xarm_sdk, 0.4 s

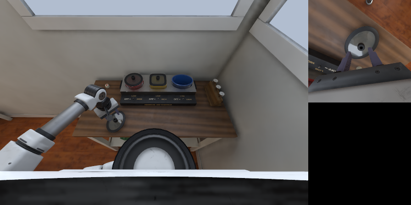R 512 247 880, 0 -1 -100, -70 72 0, 50. Base. Head 0 57. Camera 240 0 1454, 54 0 -84, 0 -100 0
arm.set_servo_cartesian([512.5, 247.3, 880.4, -179.7, -0.1, -135.8])
arm.set_gripper_position(384)
base.move(0.0, 0.0, 0.0)
head.move(0.0, 57.1)

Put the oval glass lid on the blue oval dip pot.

arm.set_servo_cartesian([505.9, 253.6, 877.9, -179.9, -0.2, -135.2])
